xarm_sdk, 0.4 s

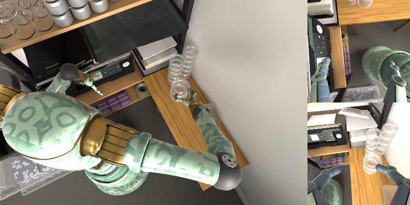R 371 -291 400, 65 51 -56, 62 -78 2, 49, tips 0 -31 87, 0 29 87. L 294 90 383, 26 -33 -91, -81 -58 -2, 83, tips 0 50 96, 0 -49 97. Camera 16 -274 1131, 34 12 -93, 32 -95 0
right.set_servo_cartesian([370.9, -290.8, 399.9, 178.4, -55.7, 39.8])
right.set_gripper_position(496)
right.move_thumb(0.0, -30.6, 87.3)
right.move_index(0.0, 28.9, 87.4)
left.set_servo_cartesian([293.9, 90.3, 382.7, -178.6, -24.9, -55.2])
left.set_gripper_position(850)
left.move_thumb(0.0, 49.7, 96.4)
left.move_index(0.0, -49.4, 96.7)

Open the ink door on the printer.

right.set_servo_cartesian([394.8, -202.2, 417.1, 176.2, -64.4, 38.0])
right.set_gripper_position(355)
right.move_thumb(0.0, -21.7, 84.4)
right.move_index(0.0, 23.2, 85.1)
left.set_servo_cartesian([279.6, 66.2, 367.7, -176.8, -34.4, -52.6])
